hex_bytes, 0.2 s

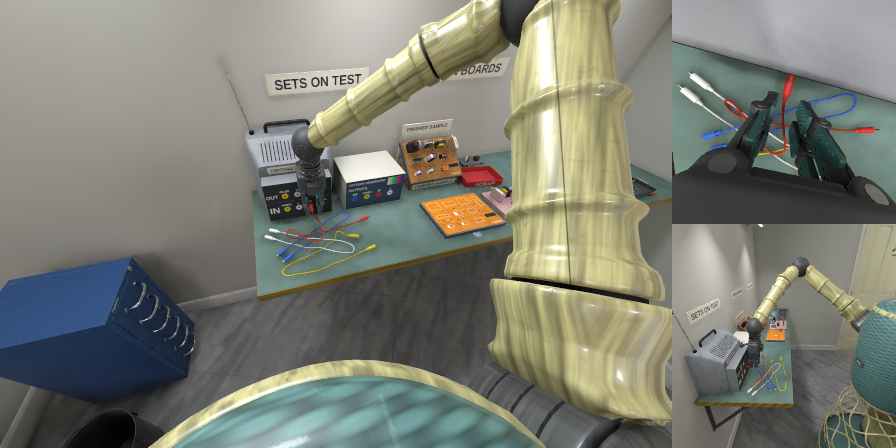R -75 528 614, -1 100 7, 98 0 21, 26. Camera 614, 0 70 71, 100 0 0

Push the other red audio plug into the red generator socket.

7B18E56E280B82B9929C6
